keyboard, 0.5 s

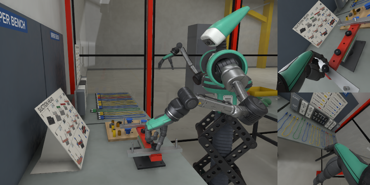R 240 159 1816, 0 100 0, -98 0 18, 96, tips 15 -12 123, 21 106 124, 4 106 125, -13 107 122, -28 104 102. L 64 349 719, -2 100 0, 95 2 -30, 3, tips 0 -35 124, 30 -62 126, 7 -44 70, -10 -42 61, -22 -40 56. Base. Camera 463, 0 20 98, 100 -1 0

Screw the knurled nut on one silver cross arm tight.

L> z14 thumb 17 8 0 index -16 -8 0
